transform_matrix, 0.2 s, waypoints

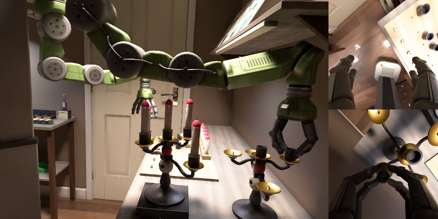R 475 -632 1010, 0 -1 -100, -4 100 -1, 23, tips 18 -19 147, 18 20 147, -18 19 146, -18 -19 147. L 546 180 966, 0 0 -100, 17 -99 0, 126, tips 18 74 147, 18 -74 147, -18 -74 147, -18 74 147. Base. Camera -201 -861 1217, 64 75 -17, 76 -65 4
right matrix: -0.999 -0.040 0.001 0.475 -0.040 0.999 -0.005 -0.632 -0.001 -0.005 -1.000 1.010; gripper: 0.023; thumb: 0.018 -0.019 0.147; index: 0.018 0.020 0.147; middle: -0.018 0.019 0.146; ring: -0.018 -0.019 0.147
left matrix: 0.985 0.172 0.000 0.546 0.172 -0.985 0.002 0.180 0.000 -0.003 -1.000 0.966; gripper: 0.126; thumb: 0.018 0.074 0.147; index: 0.018 -0.074 0.147; middle: -0.018 -0.074 0.147; ring: -0.018 0.074 0.147
base: 0.000 0.000 0.000

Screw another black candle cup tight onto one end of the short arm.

right matrix: -0.571 -0.821 0.001 0.475 -0.821 0.571 -0.001 -0.631 0.000 -0.001 -1.000 1.011; gripper: 0.019; thumb: 0.018 -0.016 0.147; index: 0.018 0.017 0.147; middle: -0.018 0.017 0.146; ring: -0.018 -0.015 0.147
left matrix: 0.985 0.172 -0.003 0.546 0.172 -0.985 -0.003 0.180 -0.004 0.003 -1.000 0.966
